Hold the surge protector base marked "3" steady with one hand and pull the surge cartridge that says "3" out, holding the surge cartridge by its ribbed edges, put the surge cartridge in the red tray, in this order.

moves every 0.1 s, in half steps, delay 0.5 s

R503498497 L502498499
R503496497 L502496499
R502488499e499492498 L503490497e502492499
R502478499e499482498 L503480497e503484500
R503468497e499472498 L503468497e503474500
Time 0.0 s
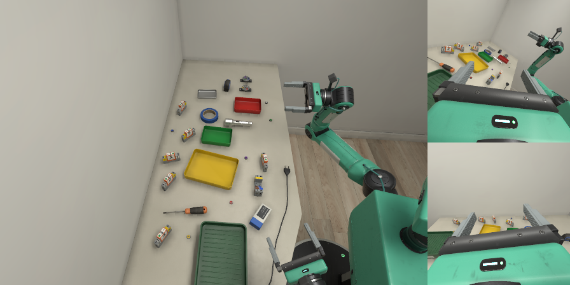C551 R571656434401508513511481598110e641736463 L556685313476507597592470525110e552765222

R503460497e500464500 L503460497e503466500
R502452496e499456498 L502454499e500458500
R502446496e494450500 L502446499e496450501
R502446499e494450500 L502446499e494450502
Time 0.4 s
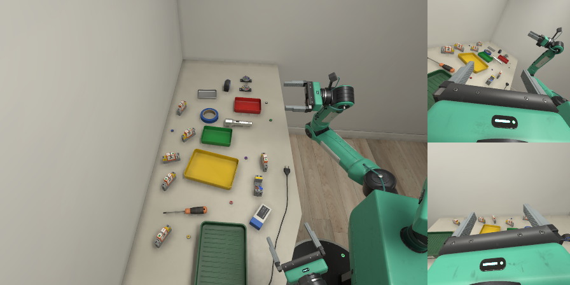C551 R571655434401508513511481598110e641735463 L556684313477507597592469525110e551764222

R502450499e497456500 L503452497e498456501
R503456497e500460500 L503458497e503462500
R503454497e499458498 L502454496e500458500
R503456497e499460498 L500456497e500460500
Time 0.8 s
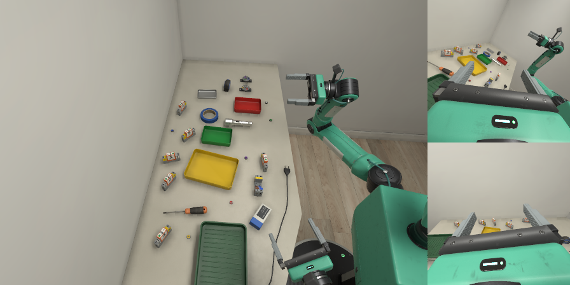C551 R571646434401508513511481598110e641727463 L556675313477507597592469524110e551755223

R500460497e499464498 L502462499e503466500
R500458497e499462498 L502460499e503464500
R503454497e499458498 L503454497e500458500
R503454497e499458498 L503454497e500458500
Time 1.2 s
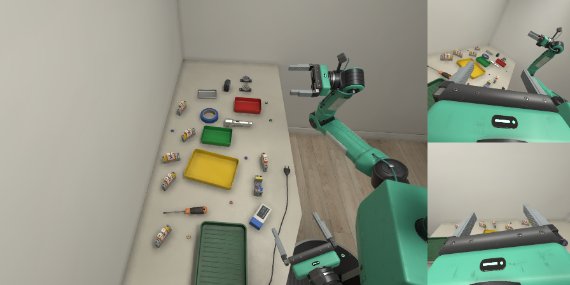C551 R571635434401508513511481598110e640716463 L556664313477507597592469524110e551745223

R503454497e499458498 L503454497e500460500
R503456497e499460498 L502456499e501460502
R503456497e500460500 L502456499e503460500
R502454499e500458500 L503456497e502460499
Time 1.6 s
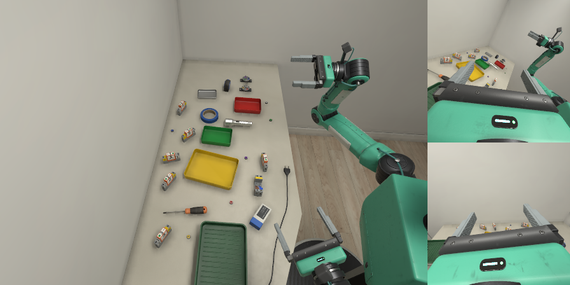C551 R571626434401508513511481598110e640707463 L556655313477507597592469524110e551736223

R503454497e499460498 L503456497e502462499
R502456496e499460498 L502456496e503462500
R502456496e500460500 L500456497e503460500
R503454497e499458498 L502456499e500460500
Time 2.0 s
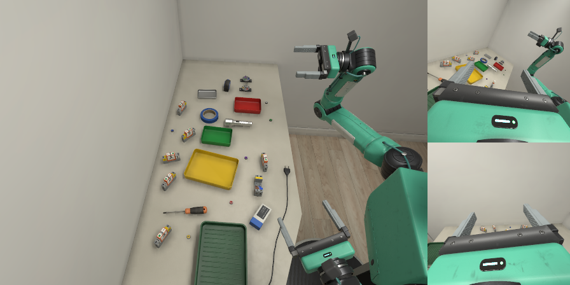C551 R571616434401508513511481598110e640697463 L556646313477507597592469524110e550726223

R503456497e499460498 L503456497e500460500
R502462499e500466500 L503462497e503466500
R502468499e502472499 L503468497e507474499
R503476497e502480499 L503476497e509482498
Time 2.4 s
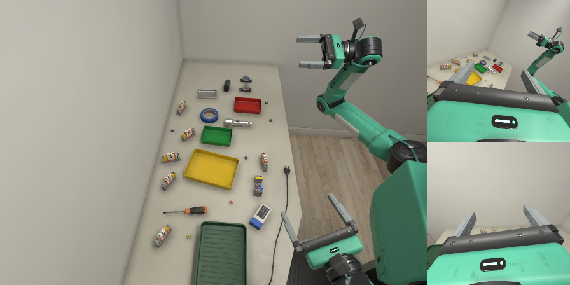C551 R571607434401508513511481598110e640688463 L556636313477507597592469524110e551716223

R503486497e503490500 L503486497
Re496498498
hold
hold
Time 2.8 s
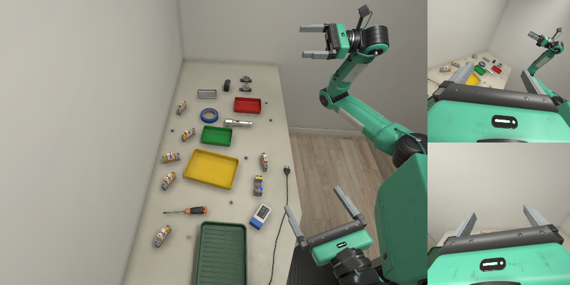C551 R571598434401508513511481598110e640679463 L556628313477507597592469525110e551707223

hold
hold
B501499504
B505495514
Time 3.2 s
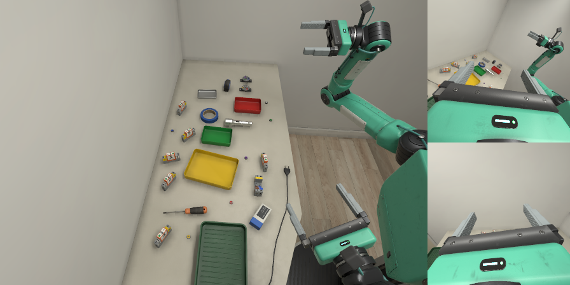C551 R571597434401508513511481598110e641676462 L556626313476507597592469525110e552705222

B510490529
B515486543
B520483554
B524480563
B525479569
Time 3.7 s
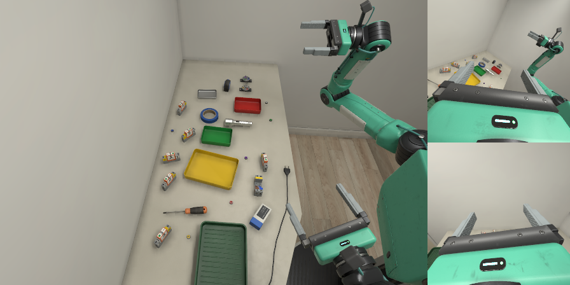C551 R571596434401508512511481598110e640676462 L556625312476507597592469525110e552705222

L503498497 B525479571
B524479567
B522481561
B519484553
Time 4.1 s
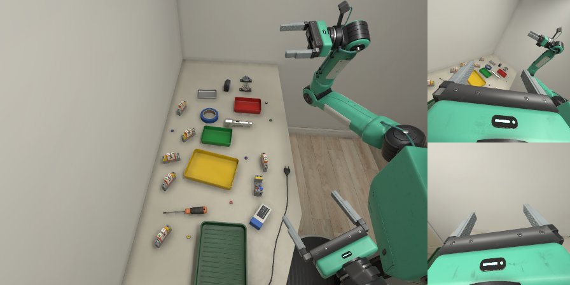C551 R551596428400508500499481598110e616676465 L551625306464507593588469536110e558705215

B515487541
B509491526
hold
hold
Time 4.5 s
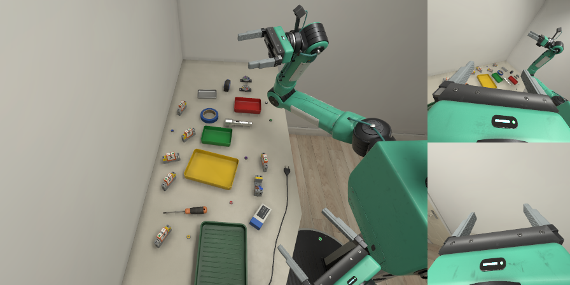C551 R519597412402508479478481596110e576676461 L545626292446507584579469553110e571705205

hold
hold
hold
hold
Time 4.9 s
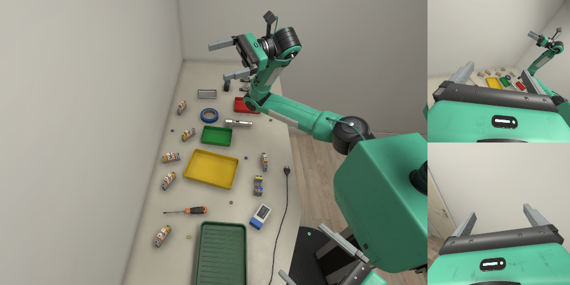C551 R501597399406508467466481592110e552676455 L542626284436507576571469563110e579705201

hold
hold
hold
hold
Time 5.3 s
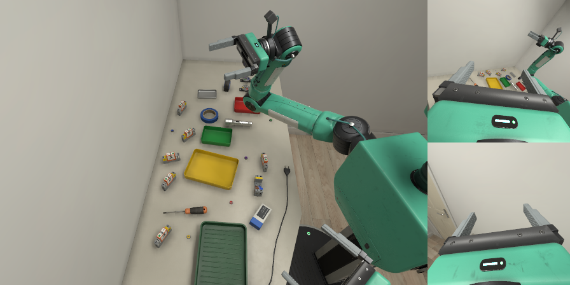C551 R503596399406508467466481592110e551676455 L543625283435507576571470563110e579705201

R498508494500502497500 L497506503
R492520488499504493500 L490516506497500500500
R487534482498506489500 L481530509496498498500
R480550475497508484500 L474542512496496498500
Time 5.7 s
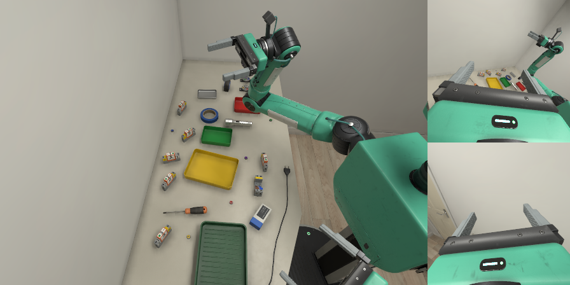C551 R502596399406508467466481592110e551676455 L543625284436507576571469563110e579705201

R472566468496512480500 L466554519493498498500
R466576464495514476496 L459562523492498499500
R464586459495514473500e478524469 L454570524492496499500
R465590457495516473500e478520466 L453574525490496498500
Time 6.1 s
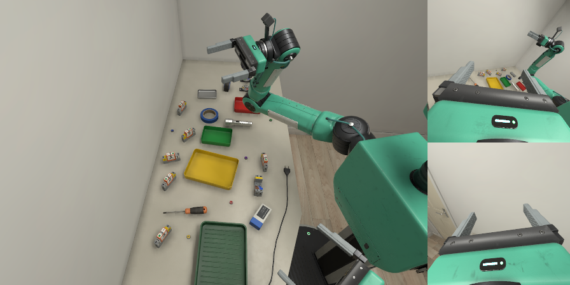C551 R501599398406510468467482593110e551676455 L542627284436508576571470563110e580706201

R463592455493516471500e490506485 L451574526490496498500
R465590457493516471495e496492498 L451574526492496497500
R466592458495516470500e494486500 L451576529492494497500
R463592458495516470500e486492483 L450576528490494498500
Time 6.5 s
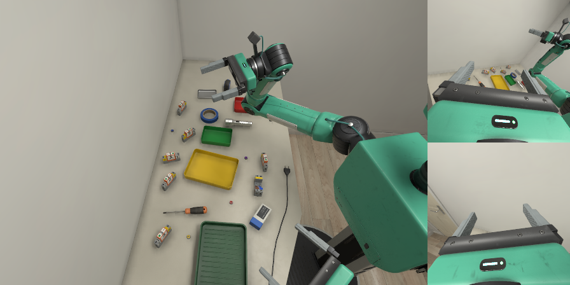C551 R495613392406524476473490596106e549679452 L533639289434512574570472566110e583713204

R465592457493516471500e483496480 L451574526490496498500
R465590454493514471495e480496477 L450576525490496498500
R466588455493514471500e478494472 L450574525490496498500
R466588455493516471500e475498466 L451574526490496498500
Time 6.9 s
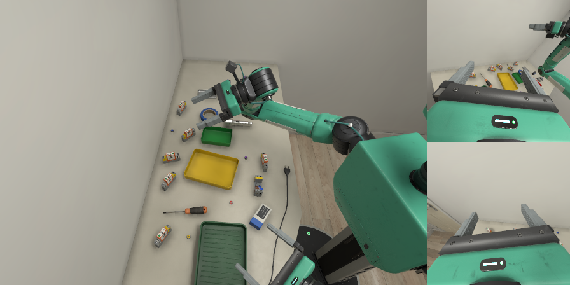C551 R486633382411542486484499599101e546681448 L522656295432519571567476570110e586721209

R469590455495516473500e474508459 L451574526490496498500
R469590455495516473495e474504459 L451574526490496498500
R466592455493516471500e475506456 L450574525490496498500
R467590457493514471500 L450574525492494497500
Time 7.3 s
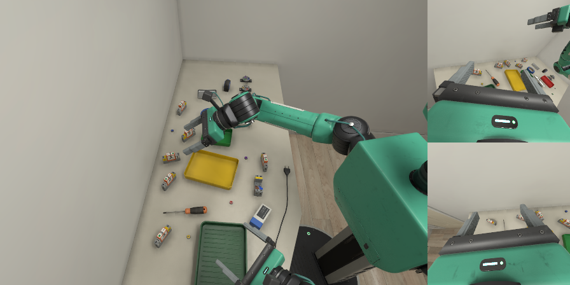C551 R477654373421561494497506600096e543679445 L510673301430525567564480574110e588727215

R470590457493514471500 L450574525492494497500
R472590456493516471495 L450574528490496498500
R472590458495516473500 L451572526490496498500
R474592459495516473500 L450572528490496498500
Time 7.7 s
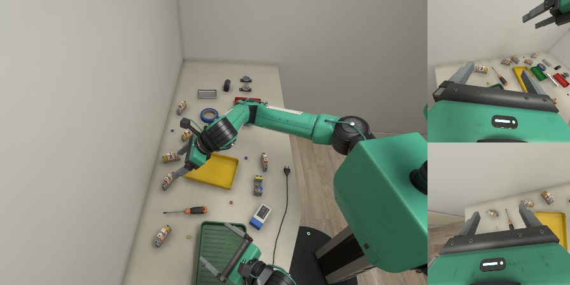C551 R470674363435576500511509599091e538680437 L499690307429532563562485577110e588731221

R474590461493516474500 L450572528490496498500
R474590461493516474500 L450570525490496498500
R478590463495516473500 L453568525490496498500
R482584468495514476497 L456562523492496499500
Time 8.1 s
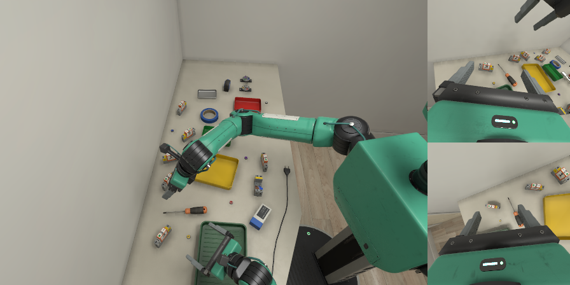C551 R462694354454589503525510596086e533684425 L487707313428537558559489580110e587734228

R486574472494512478500 L460554521493496498500
R487568476494512481500 L465550520493496498500
R490558479497510484500 L469542516493496498500
R491552481498508486500 L472538514
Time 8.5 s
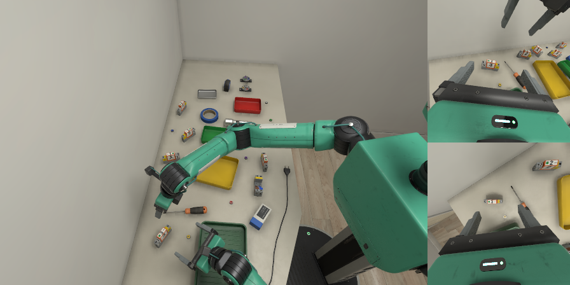C551 R455715345474597503539507592086e529690410 L475724320427543553557494582110e584735237

R491540484498504491500 L478530511497498500500
R494532487499502498500 L482524510
R496522490 L488516508
R499514496 L494510505
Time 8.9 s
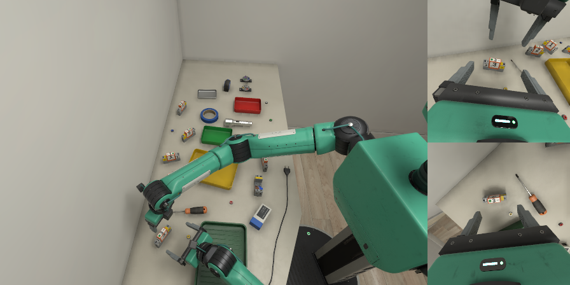C551 R451733339493600501549503587083e528693397 L466737325427547549554498584110e580734245

R500506497500500500500
hold
L502498499
hold
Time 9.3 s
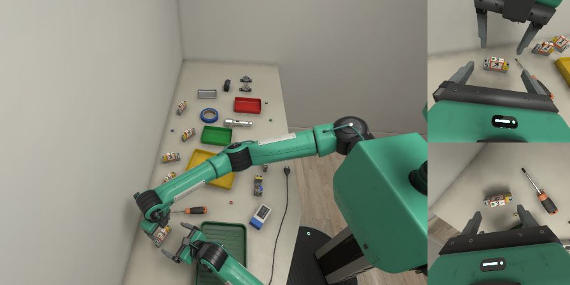C551 R449743335500600500552500585083e527693388 L460745328426549546553500585110e577733251

R503496500
hold
hold
hold
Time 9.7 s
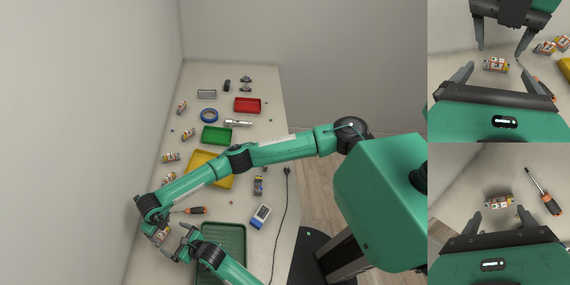C551 R448746335500600500553500585083e527693386 L459746328426549546553500585110e577733252

R504496499 L504496499
R506494498 L504494499
L504496499
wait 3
R503502500500500500495 L494508502
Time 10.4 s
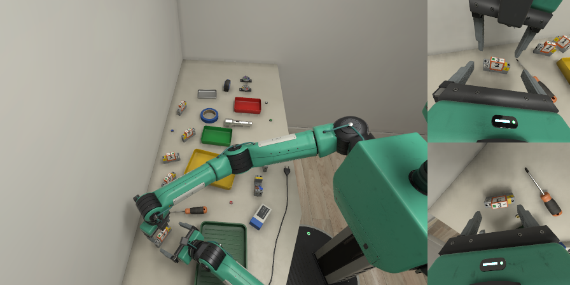C551 R448745335500600500553500585083e527693386 L459746328426549546553500585110e577733252

R504508502500500500481 L485518508
R504518502 L476532515
R504524502 L469540519
R503526500 L466544519
R503526500 L468542518
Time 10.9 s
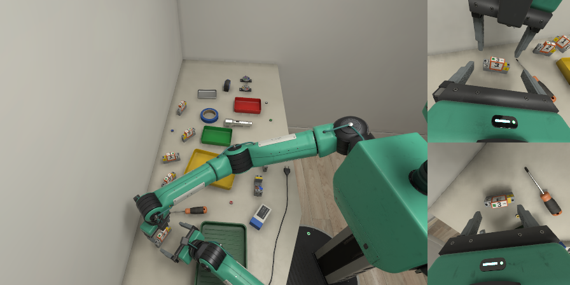C551 R449745335500600500553500585083e527693387 L459746328426549546553500585110e577733252

R506524500 L473534515
R506520500501500502497 L481528514
R503516500501500502497 L487520509
R503512500 L494512505500500500460
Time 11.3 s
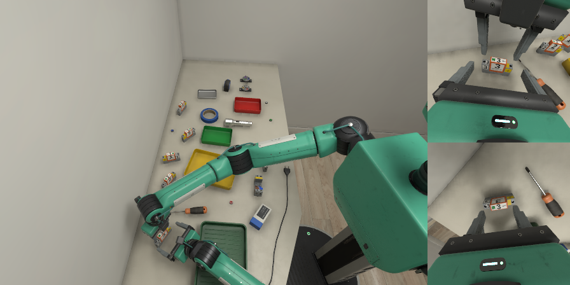C551 R449749335500600500553500585064e528695386 L454753331426549546553500585110e574731257

R503510500 L498504501500500500460
L502498499500500500460
R503500497 L503496497500500500490
L504496499498500501490
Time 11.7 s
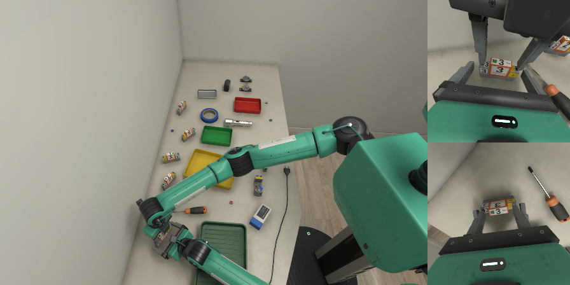C551 R449755335500600500553500585061e528697385 L447762335426549547553500585110e569726264

L503496500498500501490
R503496500500500500460
R503498500500500500460
R504498499500500500460
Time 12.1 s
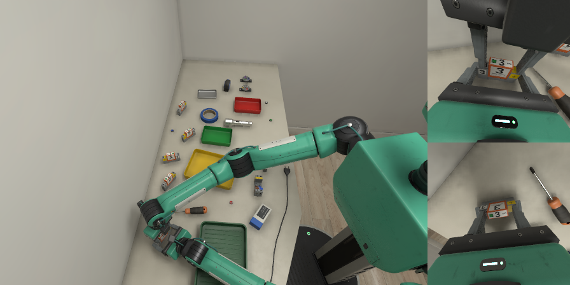C551 R449757335500600500552500585061e529697385 L446764336426549547553500585089e568724266

R506498500500500500490 L503498497500500500500
R506498500500500500490
R504498499500500500490
hold
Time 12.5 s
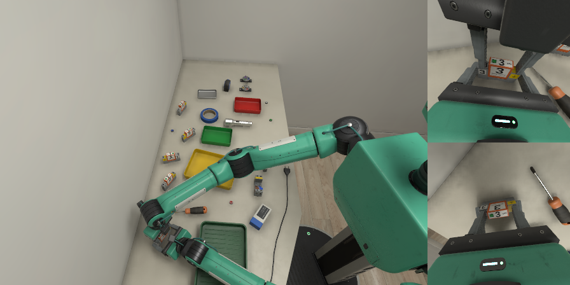C551 R449757335500600500553500585049e529697384 L446764336426549546553500585089e568724266

hold
hold
hold
R504496502 L503502497
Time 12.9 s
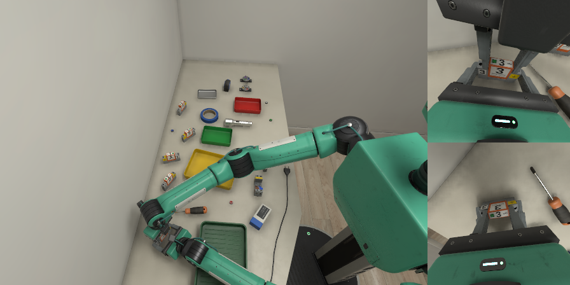C551 R449757335500600500553500585045e529697385 L446764336426549546553500584089e568725266

R504494502 L503508497
R503490500 L503514497
R503484500 L503518497
R503480500 L503522497
R504474499 L503524497
R504468499 L503526495
R505462496
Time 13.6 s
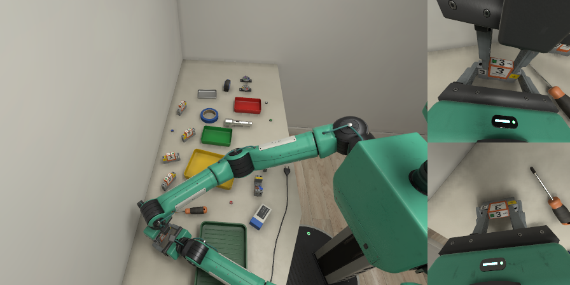C551 R449757335500600500553500585045e529697385 L446764336426549547554500584089e568724266

R503456497
R503454497e495486491
R503454497 L505526493
R502478499
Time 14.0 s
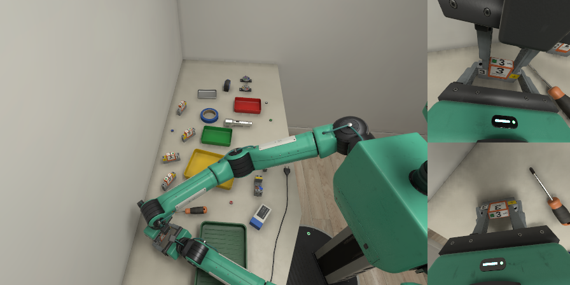C551 R449757336499600501553500585045e529698385 L446764337426547547554500584089e568725266

R497480500 L505522493
R498476501 L505520493
R500472500 L505514493
R502470499 L505510493
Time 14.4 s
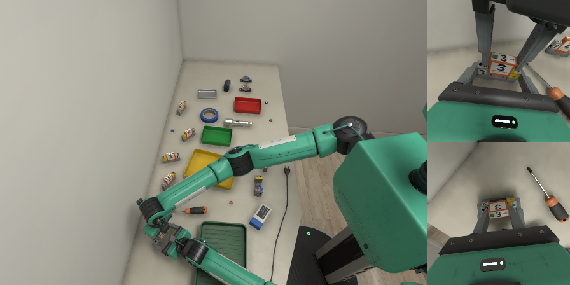C551 R449752335500600501553500585045e528696386 L445764337426547548554500584089e568724266

R503472497 L505506493
R503476497 L505502493
R503480497 L506500495
R503486500 L506498498
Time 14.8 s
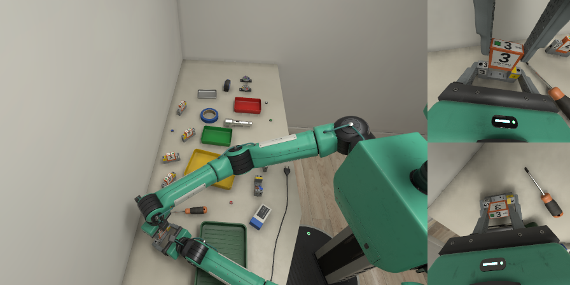C551 R449747335500600500553500585045e528694386 L445764337426548547554500584089e567724267

R503492500
hold
hold
R504498499
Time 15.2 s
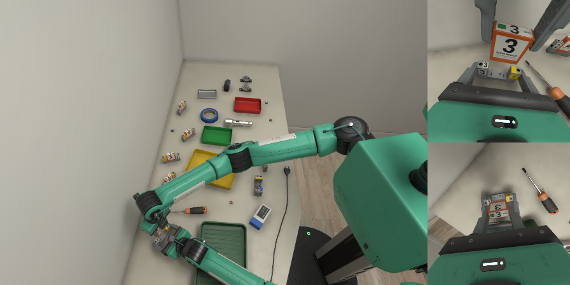C551 R449742335500600500553500585045e527693387 L445764336426549547553500584089e568724266

R506498500 L503498500500500500521
R507494508
R512490516
R519484528
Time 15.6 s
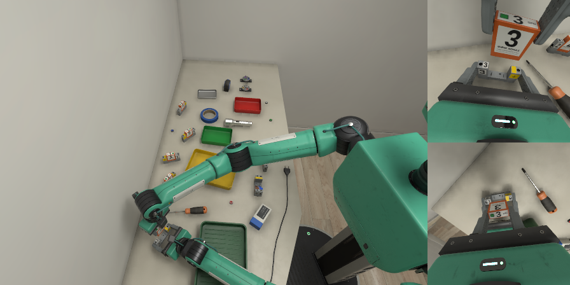C551 R449740335500600500553500585045e527692387 L446764336426549546553500585089e568724266

R524478540
R530474553
R538476565500502500500 L506496498
R545480575499506498500 L510490496
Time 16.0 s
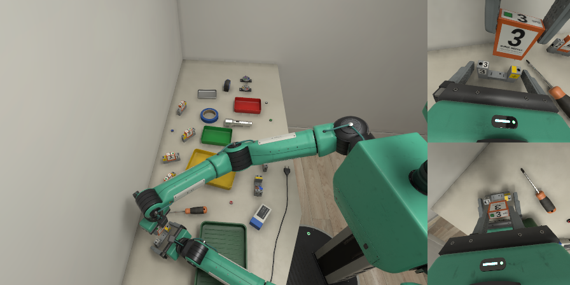C551 R449739336500600500553500585045e527692389 L446764336426549546553500585110e568724266

R549484587499508498500 L516480491
R553490594500510500500e539522588 L525468486
R557492599502512499500e543508595 L534456481
R556494597502512499500e543490598 L541446474499500498500
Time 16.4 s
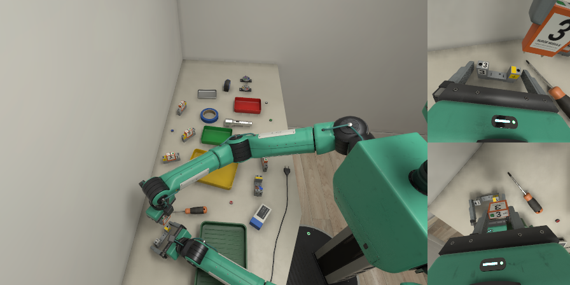C551 R455735346499600500553500585045e529695400 L446764336426549546553500585110e568724266

R556496600502510499500e549488595 L549438468
R557498599499510498500 L553436467499500496500
R556498597499512498500 L553438470499500496500e513504451
R554498599502512499500 L550442469497500497500e510500454
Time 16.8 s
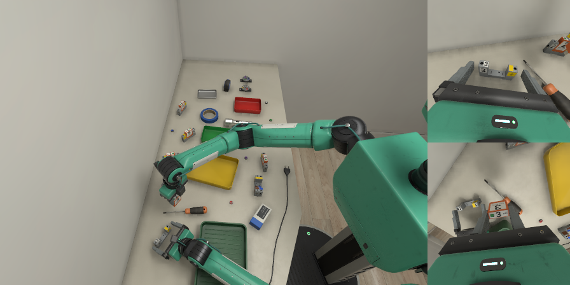C551 R465733366499600500558501581045e536699420 L449759334426549546553500585110e570727262

R554498599502510499500 L546450471497500497500
R556496597500510500500 L540458476499500496500
R556496597500510500500 L533466480
R556496600500510500500 L525474483499502498500
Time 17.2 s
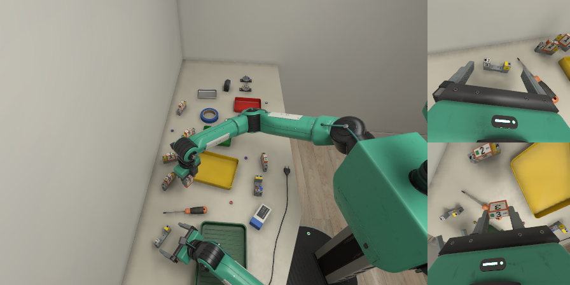C551 R477733388499600500565501576045e548697442 L460746327427551545553500585110e576732252

R554496599500510500500 L516484488
R554496596502512499500 L509492495499500498500
R554496596502512499500
R554496596500510500500
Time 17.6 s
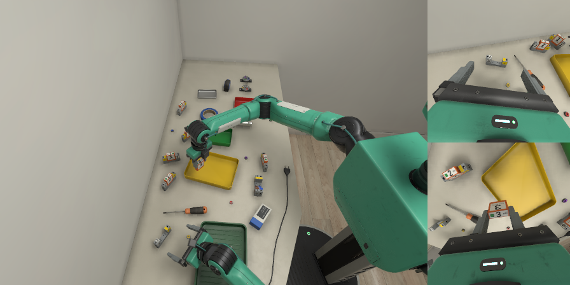C551 R489733409500600500571500571045e564693460 L469736322428554544553500585110e579733243

R553496597500510500500
R554496596500510500500
R554496596500510500500
R554494596500510500500
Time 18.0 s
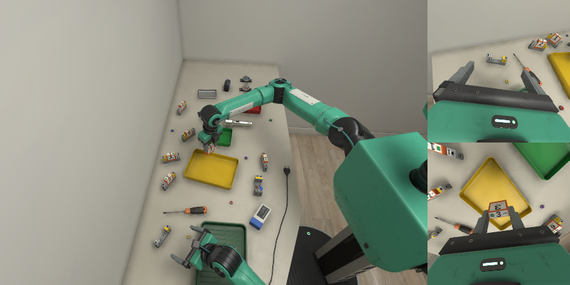C551 R501733431500600500577500564045e581681474 L471733320429555544553500585110e580733240

R554496599501510502500
R556496600503512500500
R556496597502512499500
R553496597500510500500
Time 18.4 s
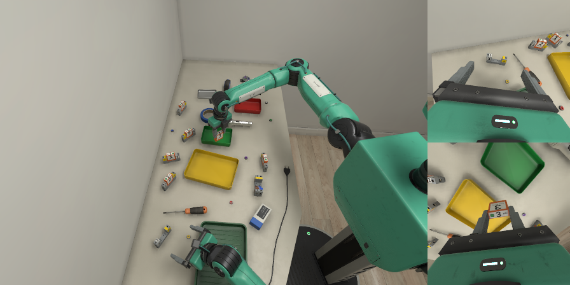C551 R512733453500600500581500558045e597661483 L471733320429555544553500585110e580733240

R553496597500510500500
R556496597500510500500
R556496597500510500500
R556496600503512500500
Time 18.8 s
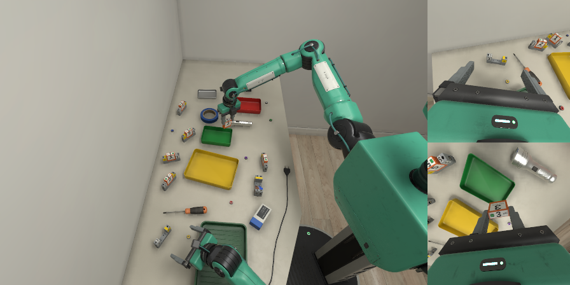C551 R524733475500600500586500551045e608640483 L471733320429555544553500585110e580733240

R554496599503512500500
R553500594500510500500
R551502588500510500500
R547508581502508499500
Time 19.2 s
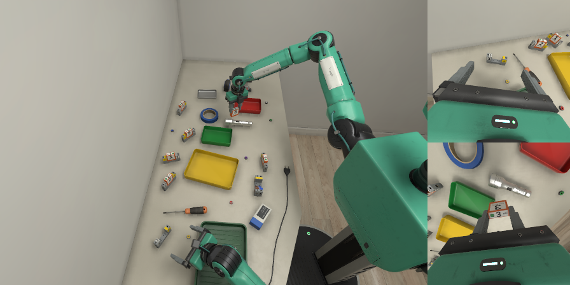C551 R536733497500600499590501544045e615630481 L471733320429555544553500585110e580733240

R543514574502508499500
R538522565
R533528556
R527534543
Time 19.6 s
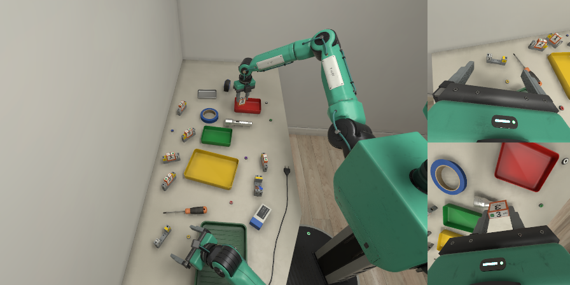C551 R547733518500600499593501536045e618628481 L471733320429555544553500585110e580732240

R520536533
R515532524
R514526519
R512518514
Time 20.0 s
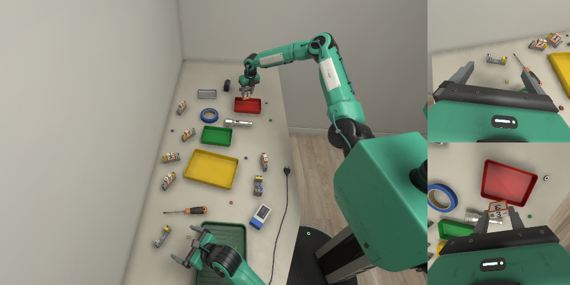C551 R556738534500600499595500532045e618633482 L471733320429555544553500585110e580732240

R508510509
hold
R503498500501500502500
hold
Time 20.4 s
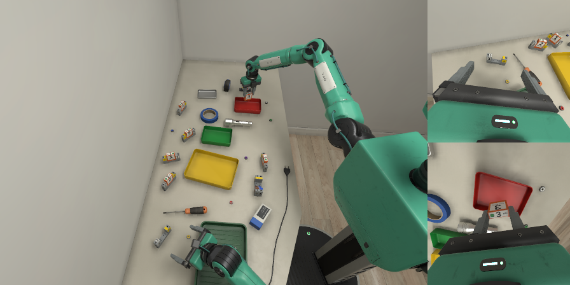C551 R560746541500600499595500532045e615639484 L471733320429555544553500585110e580732240

hold
hold
hold
R500498497
